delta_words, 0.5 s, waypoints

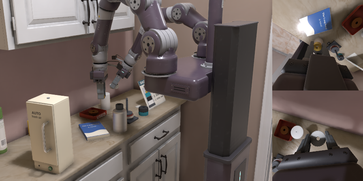R -136 491 1772, -57 82 6, 10 -1 100, 50. L -163 435 1381, 1 100 -1, 10 1 100, 27. Base. Camera 614, 0 29 96, 100 1 0

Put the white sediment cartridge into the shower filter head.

R right 13 up 22 near 172 tipnear 1 ccw 14 close 2 L left 1 tipaway 0 close 6 B500500500
